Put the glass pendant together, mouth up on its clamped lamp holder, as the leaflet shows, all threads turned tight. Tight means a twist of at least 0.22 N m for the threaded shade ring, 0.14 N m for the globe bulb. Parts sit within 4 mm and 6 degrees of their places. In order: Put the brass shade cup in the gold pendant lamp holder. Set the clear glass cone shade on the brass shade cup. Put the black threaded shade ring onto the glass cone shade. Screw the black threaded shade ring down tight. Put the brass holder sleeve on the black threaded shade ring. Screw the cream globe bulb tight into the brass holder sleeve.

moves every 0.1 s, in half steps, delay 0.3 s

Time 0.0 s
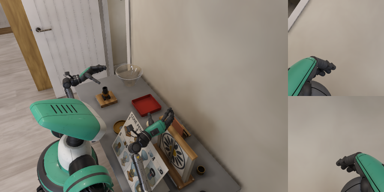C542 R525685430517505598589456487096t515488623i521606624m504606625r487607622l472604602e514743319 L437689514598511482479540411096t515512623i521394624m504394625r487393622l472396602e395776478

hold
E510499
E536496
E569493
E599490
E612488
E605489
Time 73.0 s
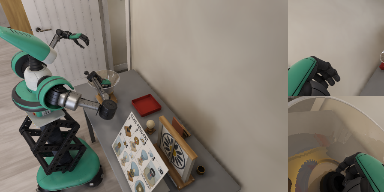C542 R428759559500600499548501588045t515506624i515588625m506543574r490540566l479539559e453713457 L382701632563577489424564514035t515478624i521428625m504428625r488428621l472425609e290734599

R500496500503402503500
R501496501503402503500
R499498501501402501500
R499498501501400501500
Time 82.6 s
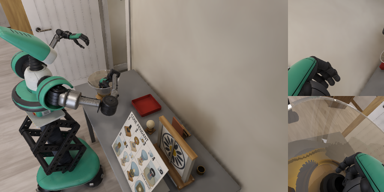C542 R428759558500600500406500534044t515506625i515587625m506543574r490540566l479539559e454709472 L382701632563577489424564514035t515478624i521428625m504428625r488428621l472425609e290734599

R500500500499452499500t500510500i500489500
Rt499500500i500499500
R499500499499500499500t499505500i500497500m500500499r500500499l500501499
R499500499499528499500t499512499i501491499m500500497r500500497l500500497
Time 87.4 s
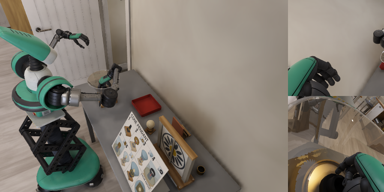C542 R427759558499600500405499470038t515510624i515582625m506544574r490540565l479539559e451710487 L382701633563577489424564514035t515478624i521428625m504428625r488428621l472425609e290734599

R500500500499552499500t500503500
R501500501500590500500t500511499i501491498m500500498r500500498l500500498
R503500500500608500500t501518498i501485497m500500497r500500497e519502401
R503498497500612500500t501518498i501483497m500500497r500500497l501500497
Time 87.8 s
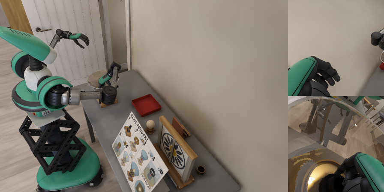C542 R427759558500600500404500472036t515509624i515577626m507543574r490540566l479539560e451710484 L382701632563577489424564514035t515478624i521428625m504428625r488428621l472425609e290734599

R501498499500614500500t502518498i502481497m500500497r500500497
R503500500501612501500m500500497r500500497l501501497
R501500499501606501500t503516498i502481496m500500497r500500497
R501500499500600500500m500500497r500500497l500500498
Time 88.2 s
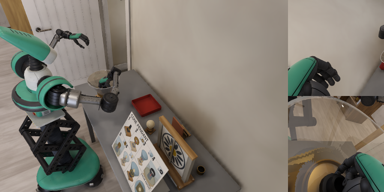C542 R428759559501600500411501546032t514513624i515577625m507544571r490540563l479539557e454710464 L382701632563577489425564514035t515478624i521428625m504428625r488428621l472425609e290734599

R500500497500600500500m500500497r500500497l500500498e493508465
R501502496500600500500e489532480
R501502496500604500500m500500497r500501498l500501498
R501502496499610499500
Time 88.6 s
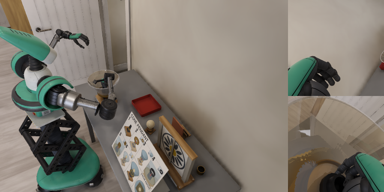C542 R428759559500600500467500594032t514513624i515577625m507544567r490540560l479540554e454709453 L382701633563577489425564514035t515478624i521428625m504428625r488428621l472425609e290734599

R503504497499614499500
R501504496499614499500t502514498i502481497m500501499l500501499
R501504496497614500500t501507499i501491499e484538596
R501504496497614500500t499500500i499500500m500500501l500500501
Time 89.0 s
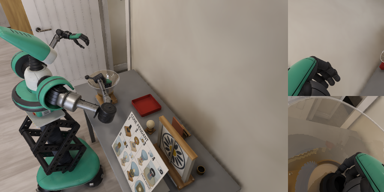C542 R428759559500600500541500591032t515514624i515578625m507544564r490541557l479541552e452717458 L382701633563577489424564514035t515478624i521428625m504428625r488428621l472425609e290734599

R500504494496584499500t499500500i499501500m500499501l500499501
R499504496496540499500t499499500i499502500
R501504496497484500500t500498500i500502500
R501504499499432501500t500497500i500503500e525470438
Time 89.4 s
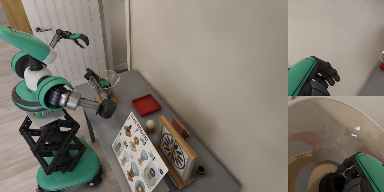C542 R428759559500600502593500536034t515512624i515579625m507544564r490541557l478541552e447725476 L382701633563577489424564514035t515478624i521428625m504428625r488428621l472425609e290734599

R501504499499402501500t500493500i500508500m500500504r500499502l501499502
R499502499500392500500i500509500m500500506r500499506l501499504
R497502500500388500500t501497500i501508500m500500506l500499503e515454411
R496502501501388501500m500500505
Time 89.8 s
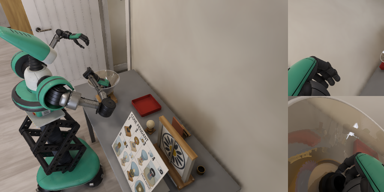C542 R428759559500600500583500555038t515510624i514582625m507543565r490541557l478540552e451720467 L382701632563577489425564514035t515478624i521428625m504428625r488428621l472425609e290734599

R499500501501392501500t500501500m500500504r500500502l500500502
R500500500501398501500i501499501r500500502e507466476
R500500500501402501500i500497500m499501503
R501498501501402501500i500496500r500500502l500500502
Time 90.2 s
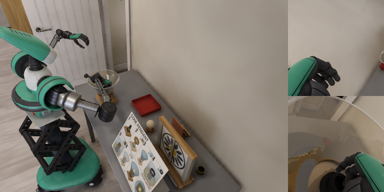C542 R428759559501600499520500598047t515505624i515591625m507543572r491540563l478539556e453712453 L382701632563577489425564514035t515478624i521428625m504428625r488428621l472425609e290734599

R500500500501400501500
R499500501501396501500m500500501
R497500500501392501500
R497500500501390501500e498506591
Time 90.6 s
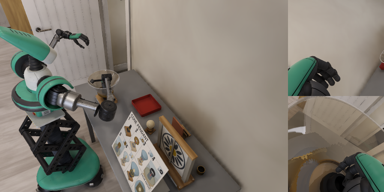C542 R428759559501600500451501587045t515506624i515588625m506544575r491540565l478539559e454709457 L382701632563577489424564514035t515478624i521428625m504428625r488428621l472425609e290734599

R499500499500390500500t500503500i500496500
R499500499499390499500m500500499
R499500499499400499500t500508500i500491500m500500497r499501498l501500499
R500500500500436500500t501514499i501486499r500500497l501500497
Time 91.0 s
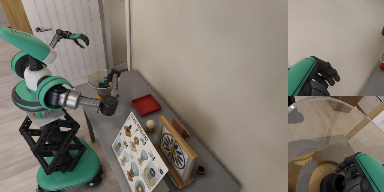C542 R427759558500600501404499528044t515506624i515587625m506544575r491540566l478539559e453711474 L382701632563577489424564514035t515478624i521428625m504428625r488428621l472425609e290734599

R501500499501472499500t501518498i501484498m500500497r500500497
Rm500500497r500500497l501500497
R499500499t500519498i501485498m500500497r500500497
R499500499499500499500m500500497r500500497l500501498
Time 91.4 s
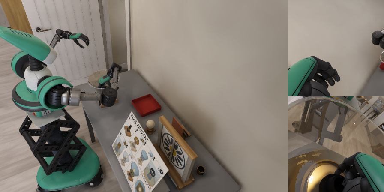C542 R428759558499600500405499470034t516511624i516577625m506544572r490540564l479539557e451711486 L382701633563577489424564514035t515478624i521428625m504428625r488428621l472425609e290734599

Ri502485498m500500497r500500497l500500498
R500500500499510499500t501521497i502484497m500500497l500500498e503494494
R500500500499544499500t501522497i502482497m500500497r500501498l500501498
R500500500500578500500m500500497r500501498
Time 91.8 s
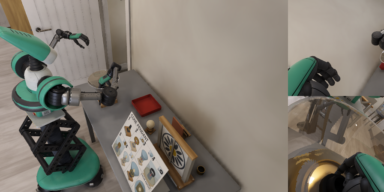C542 R428759558500600500405500469033t516512624i515576625m506544568r490540560l479540554e450711487 L382701633563577489424564514035t515478624i521428625m504428625r488428621l472425609e290734599

R500500500500594500500l500501499e518504414
R500500500500598500500m500501498r499501499l500501499
R500500500500598500500
R501500499500598500500
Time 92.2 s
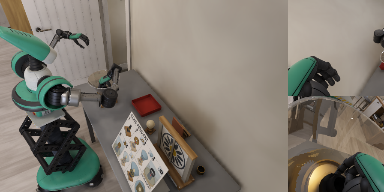C542 R428759559500600500400500506032t515513625i515577625m506544564r491541558l479541552e453711475 L382701633563577489424564514035t515478624i521428625m504428625r488428621l472425609e290734599

R501500499500598500500i502481496r500501499
R501502499500594500500
R501500499500574500500e500484460
R501500499500554500500
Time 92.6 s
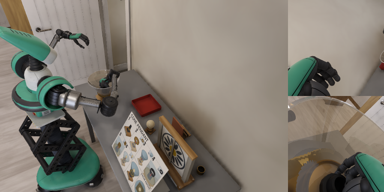C542 R428759559500600500428500570033t515514625i515577625m506545563r490541557l478542551e454710459 L382701633563577489425564514035t515478624i521428625m504428625r488428621l472425609e290734599

R500502500501546499500
R501502499500544497500
R501502499499544499500
R501502499500544500500
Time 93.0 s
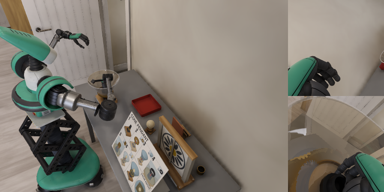C542 R428759559499600500470500595032t514514625i515578625m506545563r490542556l478542551e454708453 L382701633563577489424564514035t515478624i521428625m504428625r488428621l472425609e290734599

R501502499500544500500t504520497r500501499
R503502497500544500500
R503502497499544499500
R501502499499544499500t506520497
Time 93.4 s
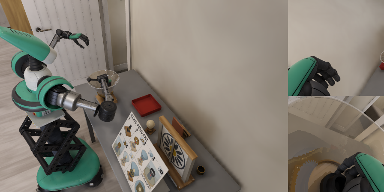C542 R428759559500600501505499600032t514514625i516578625m506545563r490542556l478542551e454709452 L382701633563577489424564514035t515478624i521428625m504428625r488428621l472425609e290734599

R504502499499546499500
R506502497500544500500t511520497
R501500499500498500500
Rt515520497i498480496
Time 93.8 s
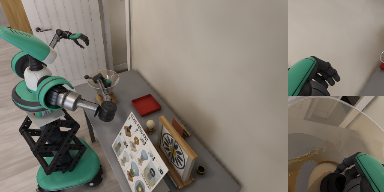C542 R427759559500600501535499594032t509514624i518578625m506545563r490543556l478542551e453712456 L382701633563577489425564514035t515478624i521428625m504428625r488428621l472425609e290734599

hold
Rt507520497
hold
R500500500500500500500
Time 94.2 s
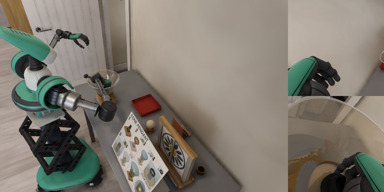C542 R427759559500600501533499594032t516515624i517578625m506545563r490543556l478542551e453712456 L382701633563577489424564514035t515478624i521428625m504428625r488428621l472425609e290734599

hold
hold
hold
hold
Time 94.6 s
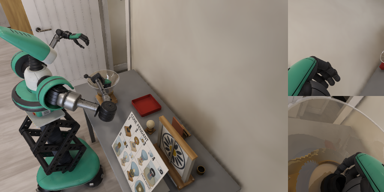C542 R427759559500600501533499594032t516515624i516578625m506545563r490543556l478542551e453712456 L382701633563577489425564514035t515478624i521428625m504428625r488428621l472425609e290734599

R500500500500500500500
hold
hold
hold
R501500499500504500500t504512499i500488499
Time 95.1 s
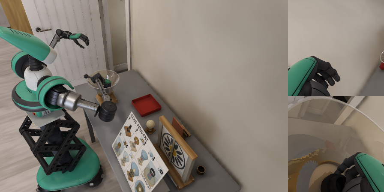C542 R427759559500600501532499595032t516515624i516578625m506545563r490543556l478542551e453712456 L382701632563577489424564514035t515478624i521428625m504428625r488428621l472425609e290734599

R503500497t501502500i500498500
Rt500499500i500501500
R504500499t500499500i500501500
Rt500498500i500501500
R501498499t500498500i500502500
R500490500t499493500i500507500m500499503r500498502l500499501
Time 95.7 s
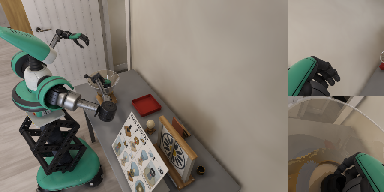C542 R427759559500600501533499594035t517513625i516580625m506545563r490543556l478542551e453712456 L382701633563577489425564514035t515478624i521428625m504428625r488428621l472425609e290734599

R499476499500502500500i499508500m500499506r500499503l501497503
R497454500t499496500i499505500m500500506r500498507l500498505
R499434501i499501500m500500506l500499503
R499414501m500500505l500500502
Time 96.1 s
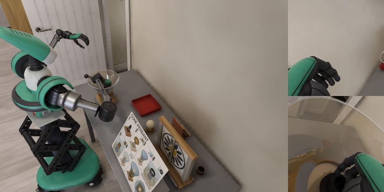C542 R428758559500600501534499594041t516508625i516585626m506544565r490542557l478541552e453712456 L382701632563577489424564514035t515478624i521428625m504428625r488428621l472425609e290734599

R499402499m500500504r500500502l501500502
R499396499r500500502e510458518
R500394500r500500502l500500502e510456521
R500394500m500500501r500500502l500500502e507456527
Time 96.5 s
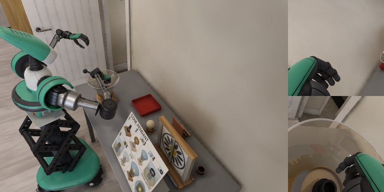C542 R427743559500600501535499594045t516506625i515588626m506544572r490540563l478539556e455706458 L382701632563577489424564514035t515478624i521428625m504428625r488428621l472425609e290734599

R497394500
R499394501
R500396500
R500408500
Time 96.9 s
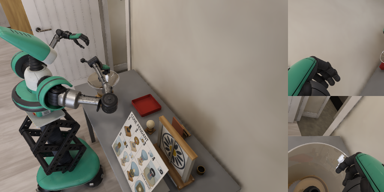C542 R427718559500600501535499594045t516506625i515588626m506544574r490540566l479539559e457697463 L382701632563577489424564514035t515478624i521428625m504428625r488428621l472425609e290734599

R499422499
R500446500500498500500
R500466500
R500484500
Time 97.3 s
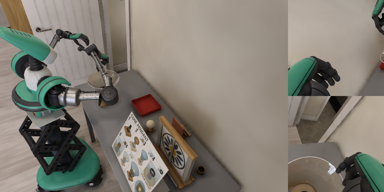C542 R427700559500600501535499594045t516506625i515588626m506544574r490540566l479539559e457690469 L382701632563577489424564514035t515478624i521428625m504428625r488428621l472425609e290734599

hold
hold
hold
B499497500
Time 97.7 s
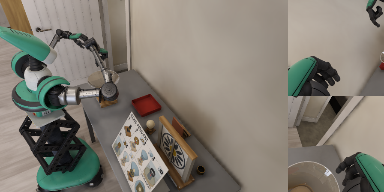C542 R427694559500600501534500594045t516506625i515588626m506544574r490540566l479539559e457688471 L382701632563577489424564514035t515478624i521428625m504428625r488428621l472425609e290734599

B499493500
B498487500
B496482501
B495477501
B494473501
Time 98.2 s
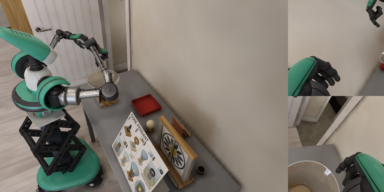C542 R429694557500600500534500594045t516506625i515588626m506544574r490540566l479539559e458688468 L384701630563577488425564514035t515478624i521428625m504428625r488428621l472425609e292734597

B494468501
B493463502
B492459502
B491455501
